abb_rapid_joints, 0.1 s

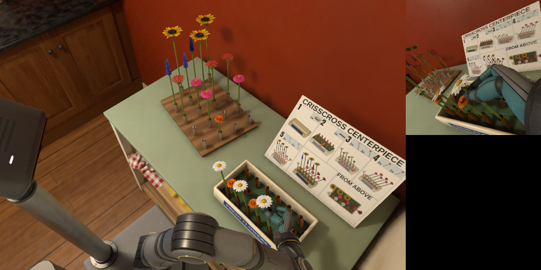R joints 49 20 -1 113 67 83 -54, 405 -110 179, -1 92 -40, 100 -3 -9, 0, tips 12 30 105, 14 44 106, 5 36 58. Torso joints 540. Base. Camera 47 -222 1017, 38 44 -81, 75 -66 -1
MoveAbsJ [48.9,19.7,-0.9,112.8,67.4,82.8,-53.6], vmax, fine, tool0;
g_MoveTo 0.0;
Set_thumb [12.4,30.2,105.1];
Set_index [13.8,43.9,105.7];
Set_middle [5.5,36.4,57.9];
Set_torso [540.3];
Set_base [0.0,0.0,0.0];

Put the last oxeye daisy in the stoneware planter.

MoveAbsJ [49.3,23.5,-1.3,111.8,67.1,82.0,-56.4], vmax, fine, tool0;
Set_thumb [13.5,38.2,102.8];
Set_index [14.1,39.9,104.3];
Set_middle [5.5,36.4,57.8];
